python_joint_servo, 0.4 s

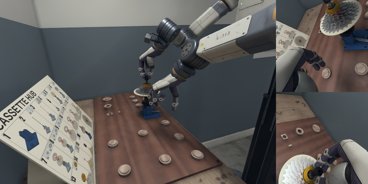R joints 48 4 -70 86 9 -109 99, 538 14 1045, 1 -1 -100, 79 -61 1, 12, tips 13 32 124, 24 59 126, 6 57 125, -10 41 60, -22 40 54. L joints 44 55 -84 112 22 -45 54, 462 177 963, 0 0 -100, -91 42 0, 61, tips 15 -8 124, 24 -85 125, 6 -85 125, -10 -40 66, -21 -39 60. Torso joints 921. Base. Camera 488 693 1210, 13 -93 -34, -99 -13 -5
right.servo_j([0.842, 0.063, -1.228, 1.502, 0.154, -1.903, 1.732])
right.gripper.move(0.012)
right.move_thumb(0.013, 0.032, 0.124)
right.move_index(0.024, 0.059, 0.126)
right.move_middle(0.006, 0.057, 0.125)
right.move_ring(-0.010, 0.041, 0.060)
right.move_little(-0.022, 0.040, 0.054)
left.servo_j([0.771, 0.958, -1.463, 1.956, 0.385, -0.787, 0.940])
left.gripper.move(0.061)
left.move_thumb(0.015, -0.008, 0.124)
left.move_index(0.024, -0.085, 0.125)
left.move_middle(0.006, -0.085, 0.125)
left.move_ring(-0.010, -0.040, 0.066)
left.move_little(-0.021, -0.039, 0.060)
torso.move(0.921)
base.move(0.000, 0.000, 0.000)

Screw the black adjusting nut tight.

right.servo_j([0.843, 0.060, -1.228, 1.499, 0.156, -1.905, 1.730])
right.gripper.move(0.013)
right.move_thumb(0.013, 0.029, 0.124)
right.move_index(0.024, 0.061, 0.126)
right.move_middle(0.006, 0.059, 0.125)
right.move_ring(-0.010, 0.041, 0.059)
right.move_little(-0.021, 0.040, 0.054)
left.servo_j([0.771, 0.959, -1.463, 1.956, 0.385, -0.786, 0.940])
left.gripper.move(0.062)
left.move_index(0.023, -0.085, 0.125)
left.move_middle(0.006, -0.085, 0.126)
left.move_ring(-0.010, -0.041, 0.065)
